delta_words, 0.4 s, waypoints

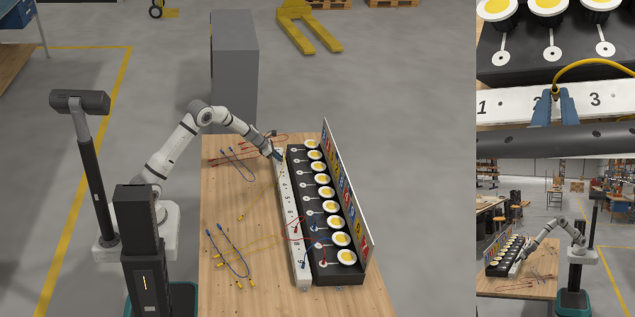R 234 1382 1777, 71 71 4, 6 0 -100, 12. Base. Camera 1480, 1 62 79, 100 -1 0

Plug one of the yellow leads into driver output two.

R left 2 down 13 away 2 tipaway 0 close 12
